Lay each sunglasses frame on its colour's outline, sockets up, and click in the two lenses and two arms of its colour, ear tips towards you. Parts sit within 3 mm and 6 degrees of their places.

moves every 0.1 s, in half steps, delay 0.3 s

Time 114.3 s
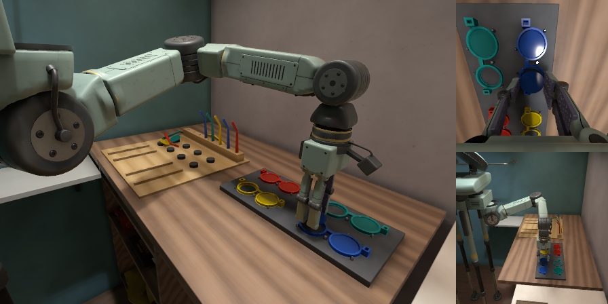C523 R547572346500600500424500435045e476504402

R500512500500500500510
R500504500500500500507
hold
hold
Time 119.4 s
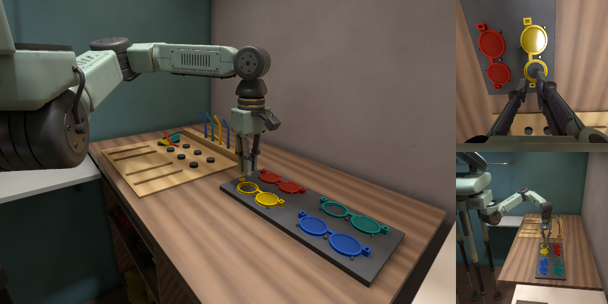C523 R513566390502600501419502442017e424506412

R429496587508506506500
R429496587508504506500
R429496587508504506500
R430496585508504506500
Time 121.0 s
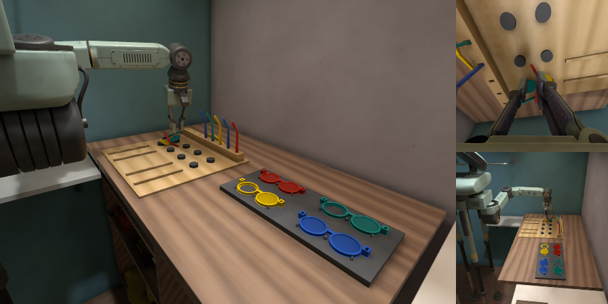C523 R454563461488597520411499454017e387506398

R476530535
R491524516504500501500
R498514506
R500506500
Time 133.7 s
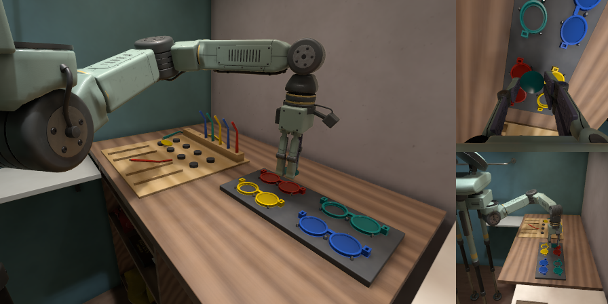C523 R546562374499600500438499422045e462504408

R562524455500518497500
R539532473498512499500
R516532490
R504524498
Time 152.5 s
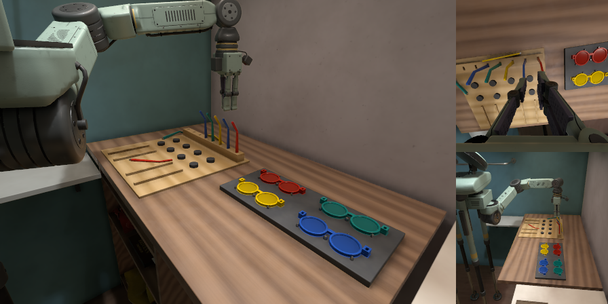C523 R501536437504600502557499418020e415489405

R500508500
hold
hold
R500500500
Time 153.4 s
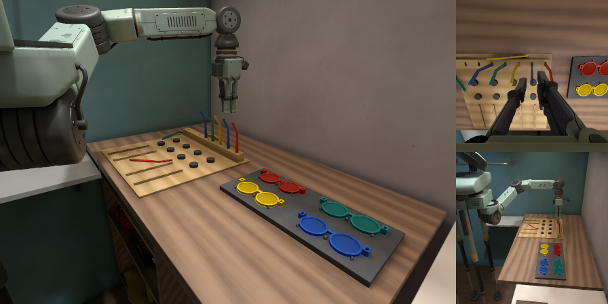C523 R501540440503600503563500422020e416490405

R502556501
R502568501500500500500
R502566501
R503550503
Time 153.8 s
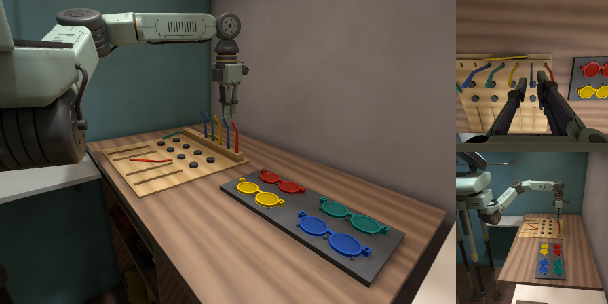C523 R502546439504600503563500423020e415494406

R502530501
R500518500500500500480
hold
R499502502
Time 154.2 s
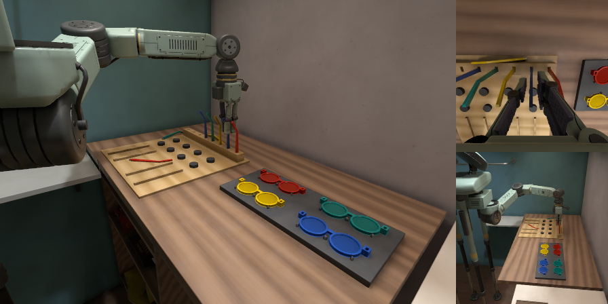C523 R502559440503600503563500422020e415499408

hold
hold
hold
hold
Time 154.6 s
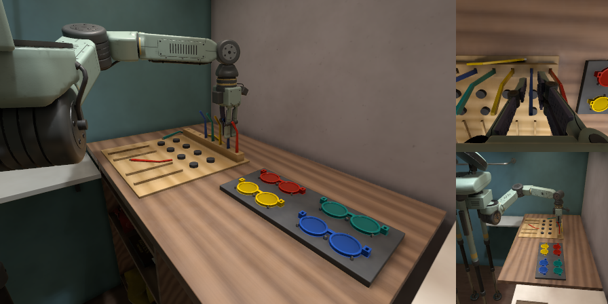C523 R502560440503600503563500422020e414499408

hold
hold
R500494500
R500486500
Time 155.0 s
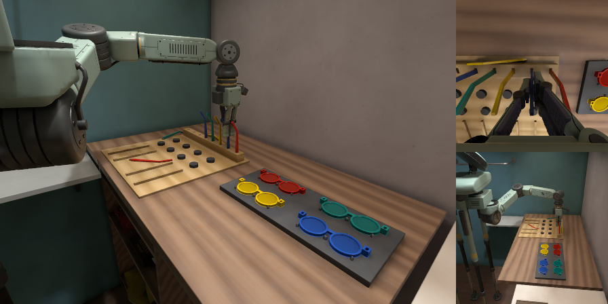C523 R502560440503600503563500422005e414499408

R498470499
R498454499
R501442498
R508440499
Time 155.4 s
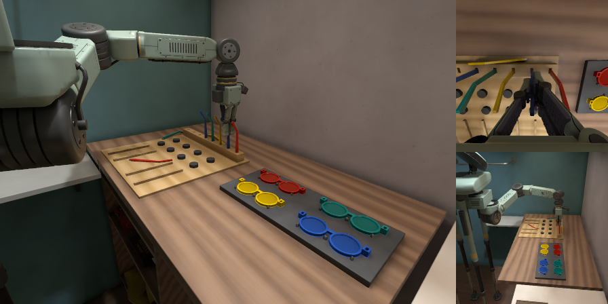C523 R502559440503600503563500422005e414498408

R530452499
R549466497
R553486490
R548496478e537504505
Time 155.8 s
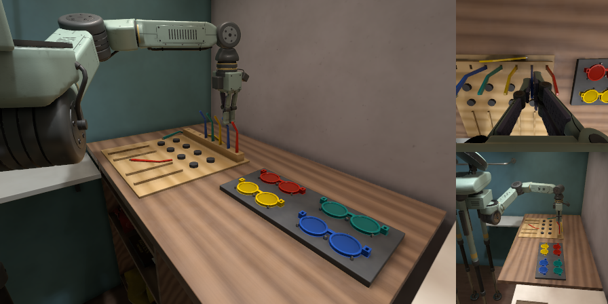C523 R502548440503600503563500422005e416493406

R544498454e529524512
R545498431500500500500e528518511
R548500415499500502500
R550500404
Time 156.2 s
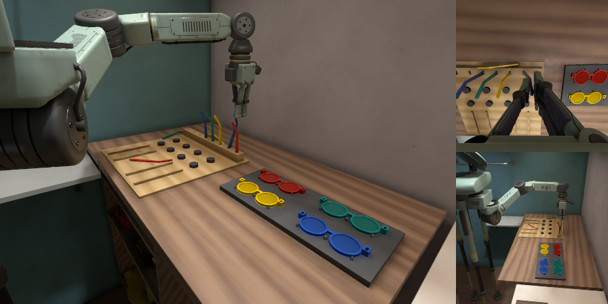C523 R512543437503600503563500422006e425492408

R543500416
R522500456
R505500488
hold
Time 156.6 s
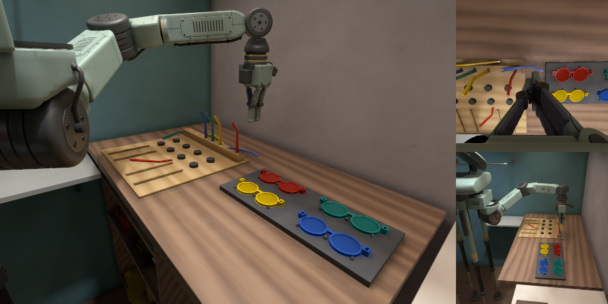C523 R524543418503600503563501422000e433492408

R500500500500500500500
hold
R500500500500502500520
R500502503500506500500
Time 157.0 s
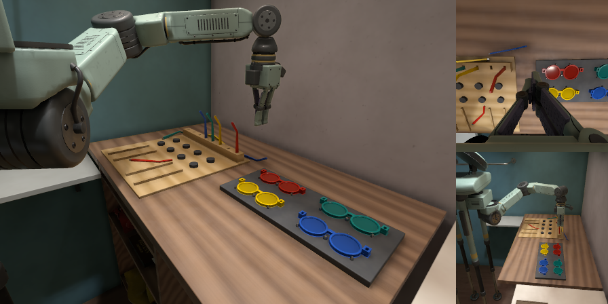C523 R525543415503600503563500422000e434492408

R503506505502512501500
R505512510502522504500
R508516512503532505500
R508518515503538505500
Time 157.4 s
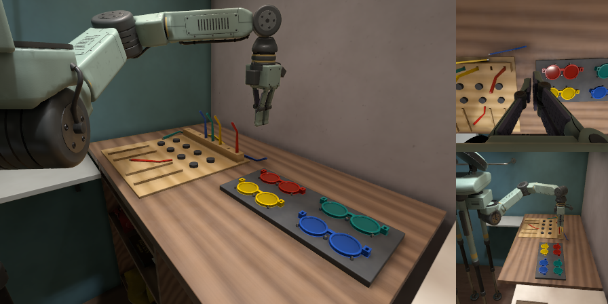C523 R525543415503600503562501421006e434492408

R510518513502538507500
R508520515502538507500
R508520515502540507500
R508518515502540507500
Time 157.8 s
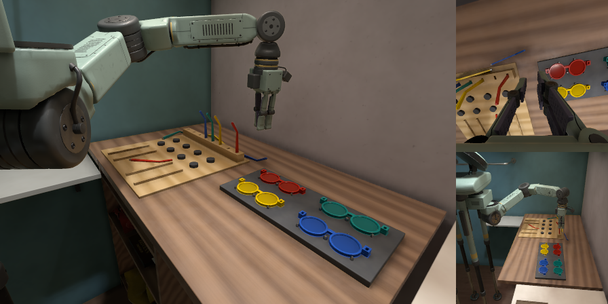C523 R527547417500600505540504408020e438495409

R508518515502538507500
R510520513502538507500
R510520513502538507500
R508518515501538508500
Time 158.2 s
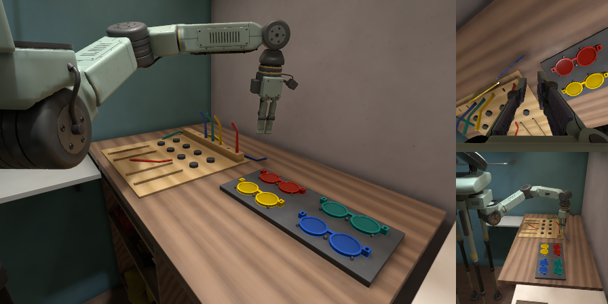C523 R529550421496600506512507401020e442498410

R507518514499538507500
R507520514499538507500
R508522515499538507500
R508522515501538508500
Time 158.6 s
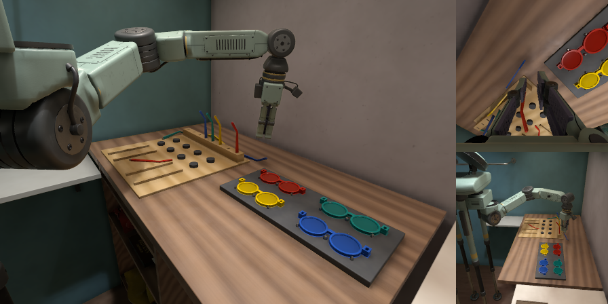C523 R531555423492599509483507402020e446501411

R508524515499538510500
R508526515498538509500
R507528514499536507500
R504532514499530507500
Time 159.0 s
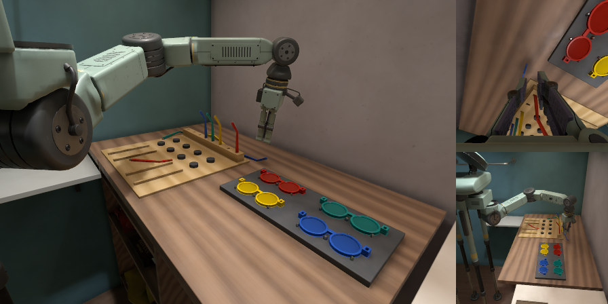C523 R532559427489599511456505410020e450503411

R502532513499524504500
R501526508
R497516503
R498506499500500500500
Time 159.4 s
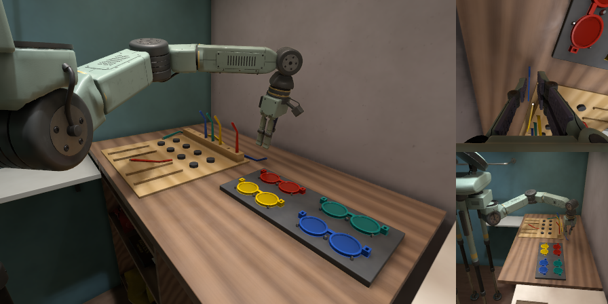C523 R533565429486598512437501422020e452506411

R500502500
hold
hold
R500502500
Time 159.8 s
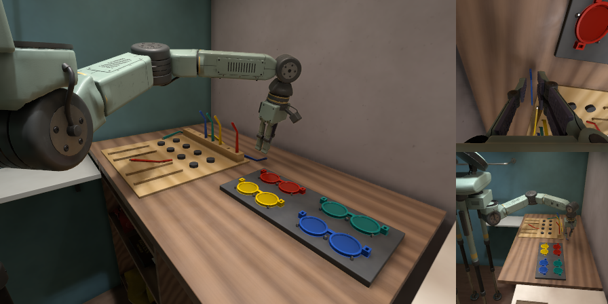C523 R533569430486598513433500426020e452508412

R502508501500498500500
R502522504500496500500
R502534504500494500500
R496540505
R493538505
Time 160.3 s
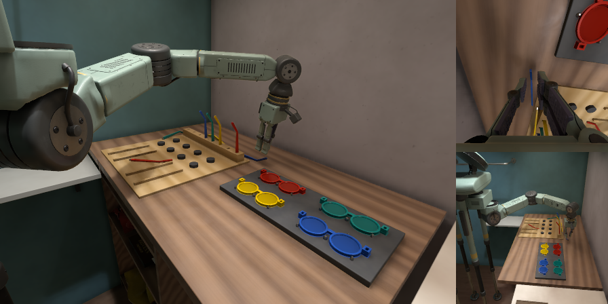C523 R534570431486598513434500425020e453509412

R495528503
R499516502500500500480
R499508502
hold
